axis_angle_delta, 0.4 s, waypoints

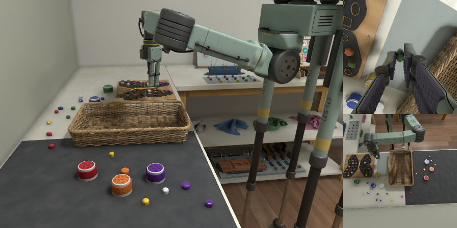R 506 -385 116, 0 1 -100, -14 99 1, 12. Base. Camera 868 635 437, -37 -84 -40, -92 40 0

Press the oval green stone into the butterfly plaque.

position: -4.6 -8.6 -2.3; rotation: -0.04 0.00 -1.00 16.0; gripper: 0.0
